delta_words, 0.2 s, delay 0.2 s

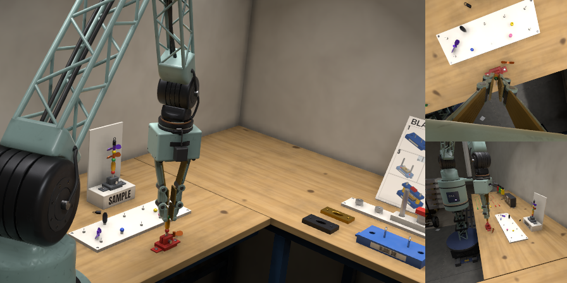R -40 834 1704, 0 100 1, 92 0 39, 12. Base. Camera 940, 3 34 94, 100 -9 0

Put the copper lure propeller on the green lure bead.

R down 1 open 12 B500500500
